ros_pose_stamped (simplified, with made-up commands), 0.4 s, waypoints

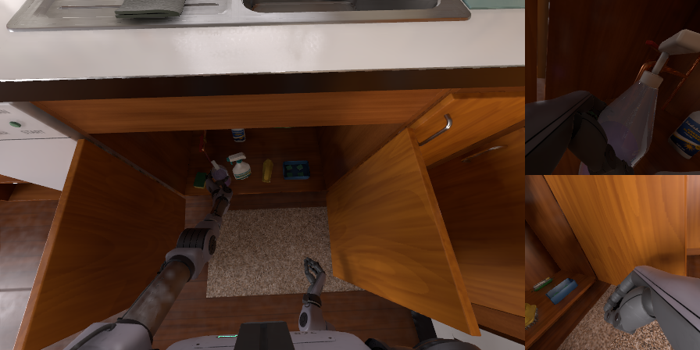R 142 -203 232, 76 30 -58, 34 -94 -3, 0, tips 15 41 124, 21 51 125, 5 50 125, -11 51 122, -29 52 109. L 595 229 190, 77 -28 -57, -34 -94 0, 82, tips 16 1 125, 25 -99 127, 5 -93 126, -15 -93 122, -38 -93 108. Base. Camera 216 -2 1114, 37 -1 -93, -4 -100 0
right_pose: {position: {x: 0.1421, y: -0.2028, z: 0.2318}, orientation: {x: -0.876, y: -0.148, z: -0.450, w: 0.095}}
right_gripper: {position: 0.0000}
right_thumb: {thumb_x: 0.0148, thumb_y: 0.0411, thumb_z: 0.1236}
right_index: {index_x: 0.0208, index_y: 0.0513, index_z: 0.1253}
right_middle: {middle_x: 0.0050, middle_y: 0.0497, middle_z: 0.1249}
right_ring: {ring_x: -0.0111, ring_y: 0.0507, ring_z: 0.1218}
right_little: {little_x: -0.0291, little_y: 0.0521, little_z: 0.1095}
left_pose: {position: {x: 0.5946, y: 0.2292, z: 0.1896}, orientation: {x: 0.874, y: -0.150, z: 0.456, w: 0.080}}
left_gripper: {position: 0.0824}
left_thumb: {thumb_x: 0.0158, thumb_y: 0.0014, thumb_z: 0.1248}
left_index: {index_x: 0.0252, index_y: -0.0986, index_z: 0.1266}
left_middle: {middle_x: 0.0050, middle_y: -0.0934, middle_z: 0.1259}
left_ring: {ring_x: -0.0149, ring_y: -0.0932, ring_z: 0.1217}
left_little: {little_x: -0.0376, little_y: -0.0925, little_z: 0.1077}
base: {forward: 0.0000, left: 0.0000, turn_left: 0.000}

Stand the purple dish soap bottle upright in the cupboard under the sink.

right_pose: {position: {x: 0.1427, y: -0.2032, z: 0.2320}, orientation: {x: -0.876, y: -0.148, z: -0.450, w: 0.094}}
right_thumb: {thumb_x: 0.0153, thumb_y: 0.0434, thumb_z: 0.1231}
right_index: {index_x: 0.0207, index_y: 0.0488, index_z: 0.1252}
right_middle: {middle_x: 0.0050, middle_y: 0.0487, middle_z: 0.1243}
right_ring: {ring_x: -0.0115, ring_y: 0.0506, ring_z: 0.1218}
right_little: {little_x: -0.0292, little_y: 0.0521, little_z: 0.1095}
left_pose: {position: {x: 0.5945, y: 0.2282, z: 0.1885}, orientation: {x: 0.874, y: -0.151, z: 0.455, w: 0.080}}
left_gripper: {position: 0.0855}
left_thumb: {thumb_x: 0.0158, thumb_y: 0.0024, thumb_z: 0.1248}
left_index: {index_x: 0.0253, index_y: -0.1011, index_z: 0.1255}
left_middle: {middle_x: 0.0050, middle_y: -0.0944, middle_z: 0.1259}
left_ring: {ring_x: -0.0149, ring_y: -0.0952, ring_z: 0.1217}
left_little: {little_x: -0.0376, little_y: -0.0945, little_z: 0.1067}
base: {forward: 0.0001, left: 0.0000, turn_left: 0.000}
